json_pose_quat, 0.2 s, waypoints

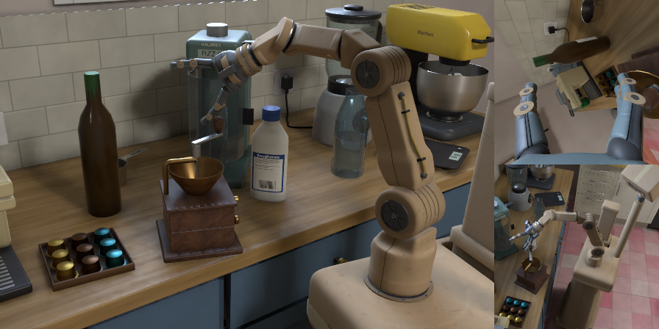R 309 -397 299, 68 -49 -55, -40 38 -84, 106, tips 0 -64 122, 10 62 123, -10 62 123. Camera 621 619 611, -36 -84 -41, -92 39 2
{"arm": {"position": [0.309, -0.397, 0.299], "rotation": [0.233, -0.372, 0.797, -0.416], "gripper": 0.106, "thumb": [0.000, -0.064, 0.122], "index": [0.010, 0.062, 0.123], "middle": [-0.010, 0.062, 0.123]}}

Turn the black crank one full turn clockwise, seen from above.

{"arm": {"position": [0.286, -0.375, 0.298], "rotation": [0.231, -0.373, 0.798, -0.414], "middle": [-0.010, 0.063, 0.123]}}
